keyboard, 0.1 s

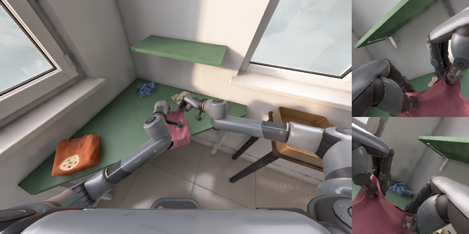R 33 480 464, -43 87 25, -49 -46 75, 0, tips 16 35 124, 24 49 125, 6 50 125, -13 47 121. L -45 476 434, 12 86 49, 10 48 -87, 0, tips 17 -40 124, 24 -54 126, 6 -51 127, -13 -48 121. Base. Head 0 50. Camera 1406, 0 77 64, 100 0 0

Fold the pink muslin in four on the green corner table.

R> a2 f7 w6 L> a2 f8 w6
